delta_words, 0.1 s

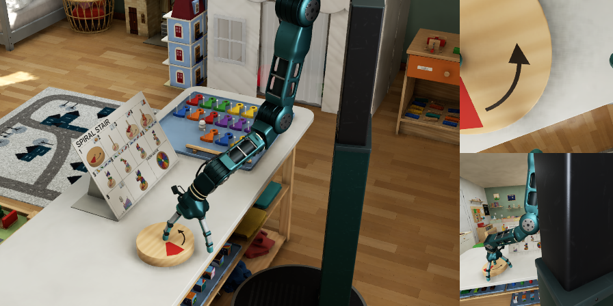R -106 1282 1611, -3 100 5, 98 1 18, 148, tips 0 -85 152, 73 42 153, -73 42 153. Base. Camera 1327, 0 52 85, 100 -1 0

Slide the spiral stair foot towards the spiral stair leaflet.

R right 1 away 14 cw 6 tipright 1t500501500i500500500m500500500 B500500500
